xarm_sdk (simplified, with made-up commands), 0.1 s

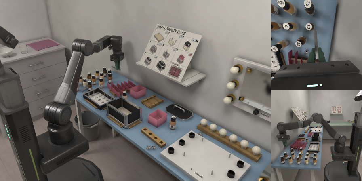R 702 230 113, 0 0 -100, 100 9 0, 10. Base. Camera -386 -1127 908, 60 63 -50, 73 -69 0
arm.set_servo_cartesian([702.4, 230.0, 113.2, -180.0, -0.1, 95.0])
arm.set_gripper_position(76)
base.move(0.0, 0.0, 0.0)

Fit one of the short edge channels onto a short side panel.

arm.set_servo_cartesian([679.2, 186.9, 132.3, -179.9, -0.1, 103.5])
arm.set_gripper_position(2)
